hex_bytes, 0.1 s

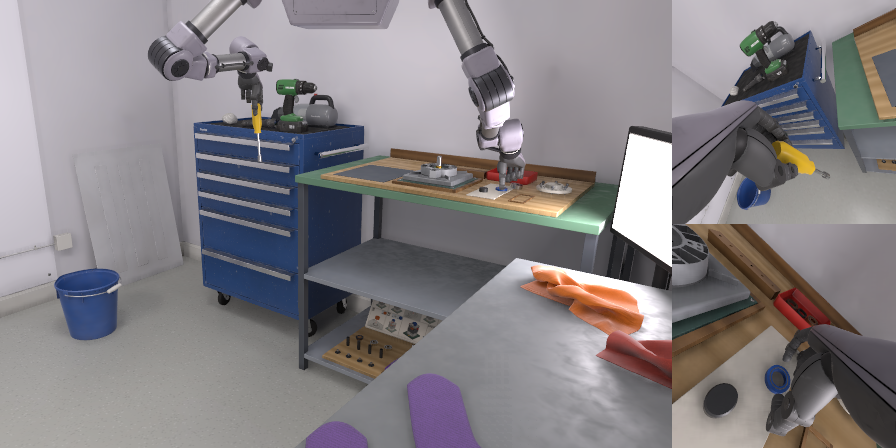R 556 380 1706, 0 100 0, 44 0 90, 30, tips 16 15 109, 24 77 109, 5 44 75, -11 39 66, -27 38 59. L -273 156 1867, 0 100 0, -4 0 -100, 20, tips 15 -28 124, 22 -63 125, 5 -62 125, -12 -43 56, -28 -40 50. Base. Camera 1243, 0 29 96, 100 -1 0

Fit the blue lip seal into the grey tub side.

7FD801826800800800AF6800800800800800800800800800800800800800800800800800800800800800F13800800800800800800800800800800800800800800800800800800
